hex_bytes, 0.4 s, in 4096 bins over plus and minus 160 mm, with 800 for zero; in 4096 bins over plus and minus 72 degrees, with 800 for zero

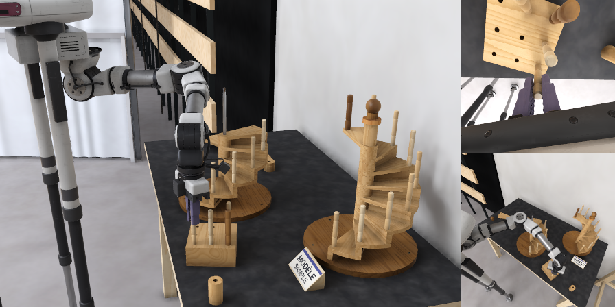R -99 614 1123, 0 100 0, 47 0 -88, 12. Base. Camera 746, 0 36 93, 100 0 0

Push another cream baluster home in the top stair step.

800802680800800800FF3800800800
